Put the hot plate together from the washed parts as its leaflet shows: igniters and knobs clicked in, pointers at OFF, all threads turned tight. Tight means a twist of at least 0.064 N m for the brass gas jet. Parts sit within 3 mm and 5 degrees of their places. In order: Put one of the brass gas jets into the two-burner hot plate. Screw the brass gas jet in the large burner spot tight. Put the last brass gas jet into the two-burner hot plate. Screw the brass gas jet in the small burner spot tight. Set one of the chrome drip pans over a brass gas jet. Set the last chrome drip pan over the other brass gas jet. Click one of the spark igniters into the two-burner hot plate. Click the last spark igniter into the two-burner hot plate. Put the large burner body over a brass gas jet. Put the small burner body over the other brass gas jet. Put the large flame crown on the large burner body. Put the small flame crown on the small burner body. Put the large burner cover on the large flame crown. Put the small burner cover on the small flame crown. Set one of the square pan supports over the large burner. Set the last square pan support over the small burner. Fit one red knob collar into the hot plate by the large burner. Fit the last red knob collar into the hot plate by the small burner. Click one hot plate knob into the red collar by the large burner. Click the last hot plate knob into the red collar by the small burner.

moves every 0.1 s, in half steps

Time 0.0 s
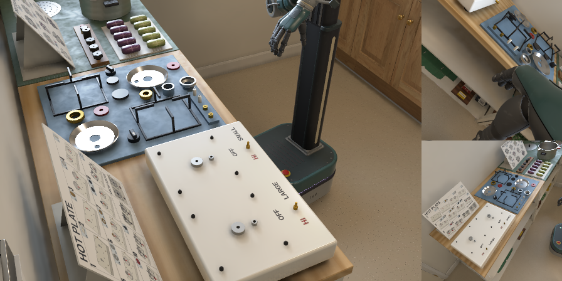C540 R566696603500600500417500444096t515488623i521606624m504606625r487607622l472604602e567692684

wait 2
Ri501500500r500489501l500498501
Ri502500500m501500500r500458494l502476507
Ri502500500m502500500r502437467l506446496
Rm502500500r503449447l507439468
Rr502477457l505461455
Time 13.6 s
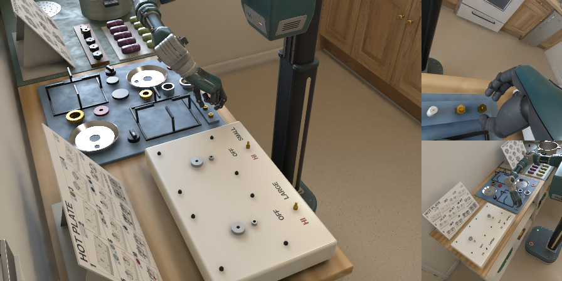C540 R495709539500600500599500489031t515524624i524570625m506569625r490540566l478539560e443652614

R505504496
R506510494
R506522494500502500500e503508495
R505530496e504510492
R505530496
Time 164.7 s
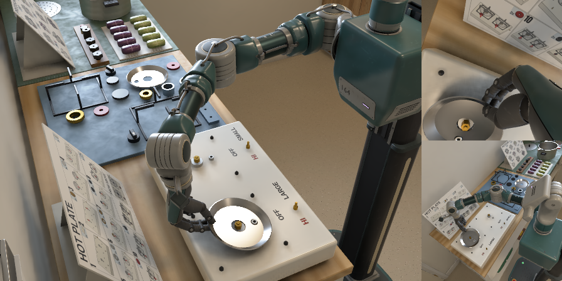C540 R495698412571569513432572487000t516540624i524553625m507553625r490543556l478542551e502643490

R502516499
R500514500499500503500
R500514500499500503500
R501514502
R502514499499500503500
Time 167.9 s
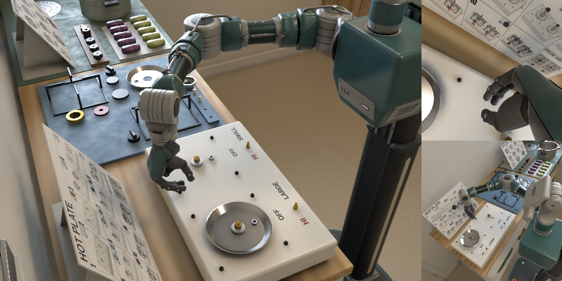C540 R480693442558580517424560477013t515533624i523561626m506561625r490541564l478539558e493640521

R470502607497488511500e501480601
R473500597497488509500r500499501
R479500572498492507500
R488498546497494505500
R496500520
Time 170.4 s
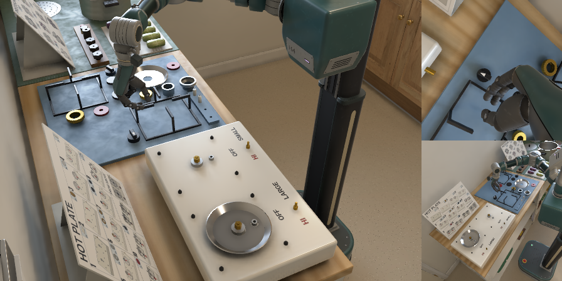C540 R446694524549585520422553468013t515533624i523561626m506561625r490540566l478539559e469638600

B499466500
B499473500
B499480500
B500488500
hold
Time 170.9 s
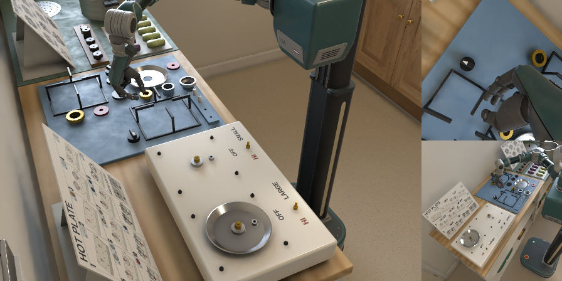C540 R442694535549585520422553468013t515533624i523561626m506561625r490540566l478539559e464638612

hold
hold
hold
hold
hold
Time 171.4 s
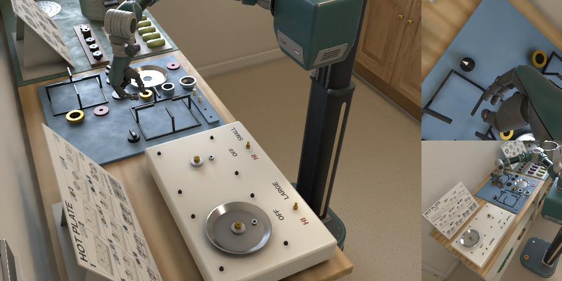C540 R442694534549585520422553468013t515533624i523561626m506561625r490540566l478539559e464638612

hold
hold
R499504515499498503500
R492510534499496504500
R483518564498494507500
R476524588496490508500
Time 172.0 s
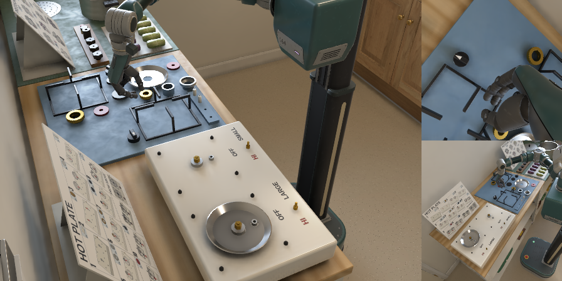C540 R440695539547586520421551466013t515533624i523561626m506561625r490540566l478539559e465639619

R469530605495488510500
R469532609494488513500e538514591
R469532611494488513500e544508589
R469532611494488513500
R470532607495488510500
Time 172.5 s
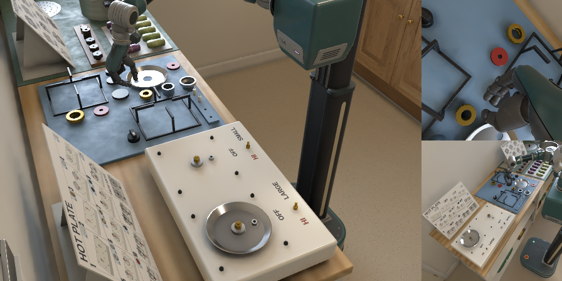C540 R430705570535592520421540454013t515533624i523561626m506561625r490540566l478539559e476643643

R471530598495490510500
R478522575496492508500
R488514548497494505500
R497504522
R500500506
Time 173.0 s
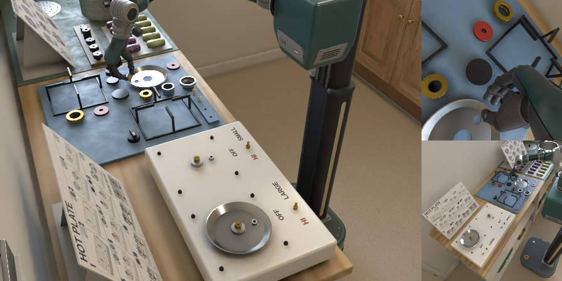C540 R424710588529594519422535448013t515533624i523561626m506561625r490540566l478539559e483645653

hold
hold
R499506498e496492495
R496514499e493494492
R498526501
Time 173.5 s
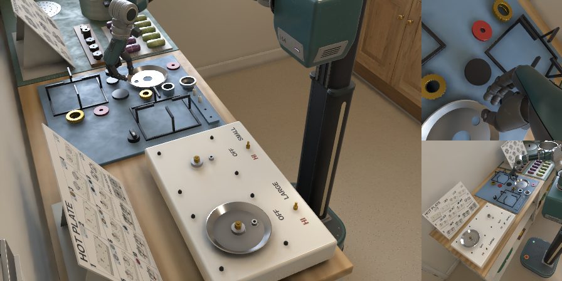C540 R423711587529594519422535448013t515533624i523561626m506561625r490540566l478539559e483644652

R504538505
R506534506
R508526506t500503500i500496500m500498500
R507512502t500505500i500494500m500495500
R506504500t500505500i500494500
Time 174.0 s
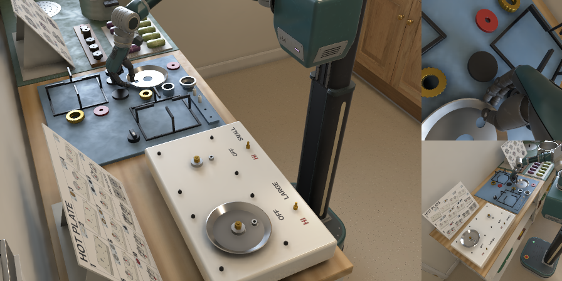C540 R423719589529594519422535448008t515535625i523557626m506559625r490540566l478539559e483646652

Rt500505500i500494500m500495500
Rt500500499i500495500m500495500
Ri500499499m500495500
Rt501506498i500497498m500499499
R504500499t501514496i499495497m500498498r500500498l501500499
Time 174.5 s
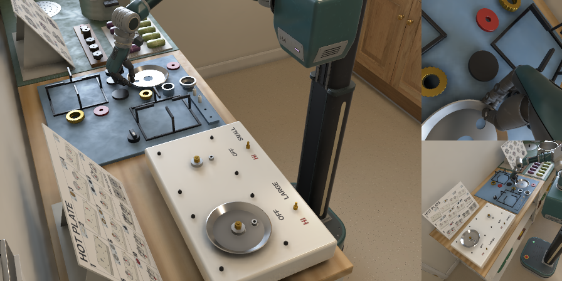C540 R424719589529594519422535448001t515535624i523551626m506552625r490540566l478539559e483646652

Rt502521493i499494497m500497497r500500497l501500497
Rt502521493i498494497m499495497
Ri498493497r500500497
Rr500500497l500500498
R502494499t503519493m500495497l500500498
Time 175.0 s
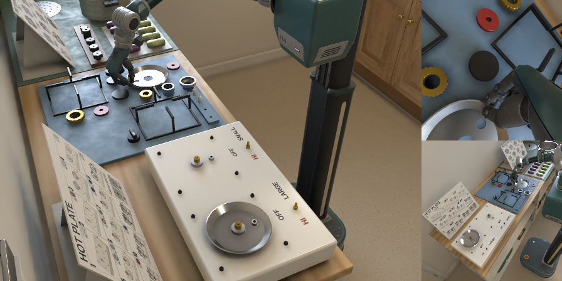C540 R424719589529594519422535448000t514538625i523551626m506553624r490540562l479540556e483646652

R502488499r500500497l500501498
R501478497503500497500
R501470497508500491500i498493496r500501497l500501498
R499468496513500481500
R497468497517500474500
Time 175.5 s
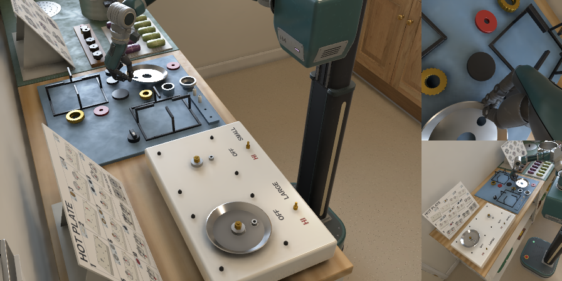C540 R424715589533592523424540450000t514538625i523550625m506552624r490541558l479541553e481645649

R496470495520500470500i499495498r499501499l500501498
R498468494522500470500
R499468496521500468500e462486437
R501464496520498470500r500501499
R504460492515496476500
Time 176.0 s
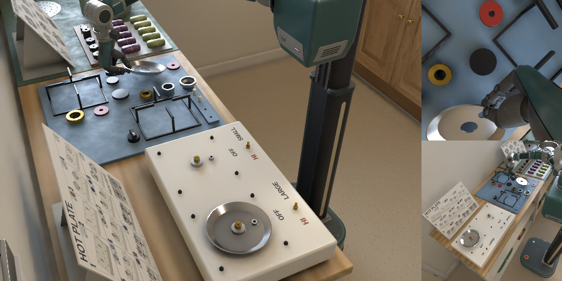C540 R423705589558572539440570460000t514537625i523548625m506552623r490542557l478542551e471642634

R510460486511492484500
R519466475508482491500
R527474462503472497500
R535482453502466499500
R538488450500462500500
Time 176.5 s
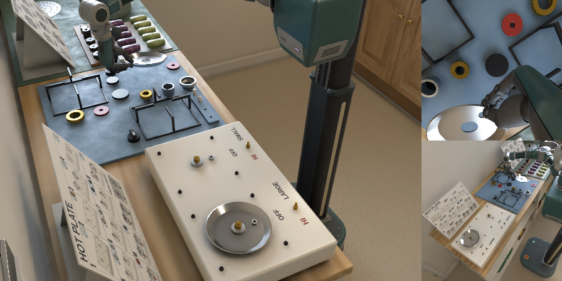C540 R427698583556565551452576456000t514537625i523548625m506552623r490542556l478542551e468640628

R540490449500462500500
R540490449500462500500
R538490450500462500500
R538490450500462500500t505520492i499497498m500496498r500501500
R541490451497462499500
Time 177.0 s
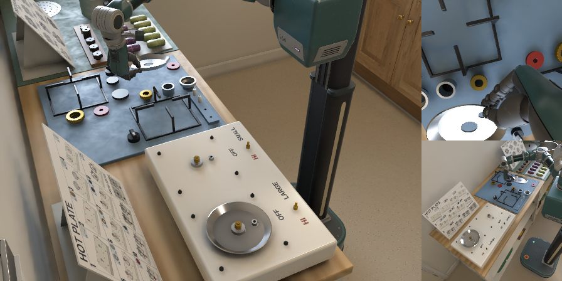C540 R437695569532565569472576441000t514537625i523548625m506552623r490542556l478542551e466639622

R541490451497462499500e493486473
R541490451500462500500
R541490451500462500500
R541492451500462500500
R539492453500462500500
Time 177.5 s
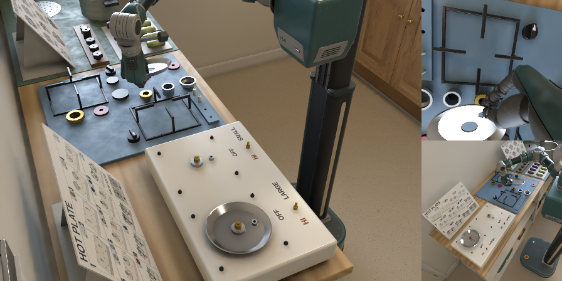C540 R446693557507566575494575435000t514537625i523549625m507553623r490543556l478542551e464637615

R539490453500462500500
R541490453499462498500
R541490453499462498500e495490466
R539490453498464501500
R539492453498464501500
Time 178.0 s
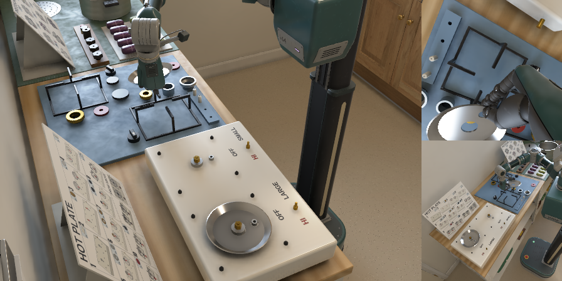C540 R455691545481566572517575436000t514537625i523549625m507553623r490543556l478542551e463635605

R542494455499462498500
R540494455499462498500
R539494453500462500500
R539494453500462500500t506521492i500497498m499496499
R540494455500462500500
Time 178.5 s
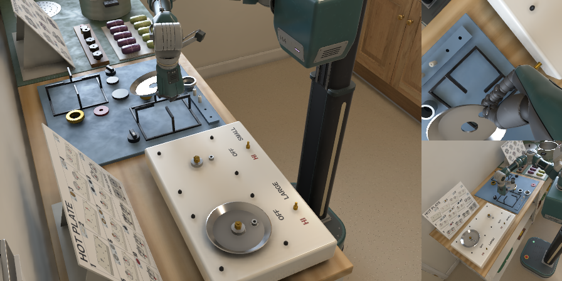C540 R464690532457567561539574446000t514537625i523549625m507553623r490543556l478542551e462635594

R538494456498462501500e502494461
R538494456498462501500e503490463
R538494456500462500500
R538494456500462500500
R538494456499462498500
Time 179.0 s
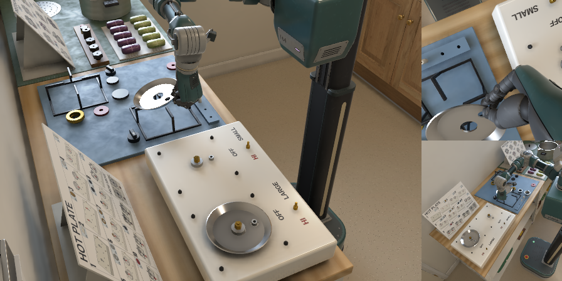C540 R473689520439567542555574462000t514537625i524548625m506553624r490543556l478542551e463633583

R539494458499462498500
R539494458500462500500
R536494457500462500500
R536494457500462500500
R536494457500462500500
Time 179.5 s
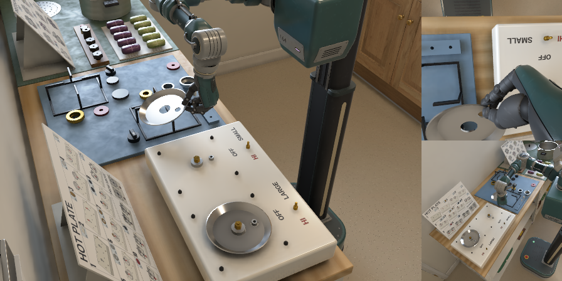C540 R482688508429568519566573483000t514537625i524548625m506553624r490543556l478542551e466633573

R536494457500462500500
R534494457500462500500e512492467
R534494457499462498500e514490466
R536494457499460498500
R536494457498460501500
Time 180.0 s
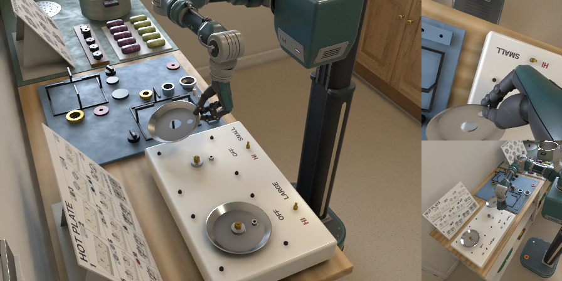C540 R491686496428569493569572507000t514537625i524548625m506553624r490543556l478542551e469632563

R534494457498462501500
R534496457500462500500
R532500458500462500500
R533506460500464500500
R530510463500466500500
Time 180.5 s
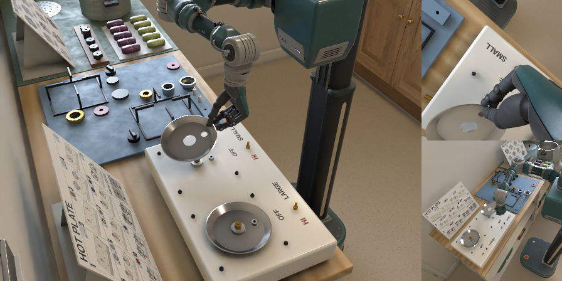C540 R500686484435569469562572530000t514537625i524548625m506553624r490543556l478542551e473632555

R524512471500474500500
R515512482500484500500
R508506493498492501500
hold
hold
